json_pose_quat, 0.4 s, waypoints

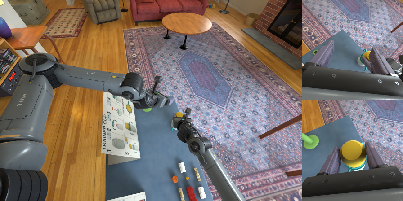R 623 143 139, 65 44 -62, 56 -83 1, 57. L 584 245 298, 76 -1 -64, -1 -100 0, 84. Head 38 54. Camera 218 46 819, 46 37 -81, 62 -78 0
{"right": {"position": [0.623, 0.143, 0.139], "rotation": [0.126, -0.859, -0.267, -0.419], "gripper": 0.057}, "left": {"position": [0.584, 0.245, 0.298], "rotation": [0.003, 0.907, -0.002, 0.422], "gripper": 0.084}, "head": [0.670, 0.937]}

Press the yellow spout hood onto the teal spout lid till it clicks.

{"right": {"position": [0.623, 0.143, 0.133], "rotation": [0.128, -0.857, -0.266, -0.423], "gripper": 0.054}}
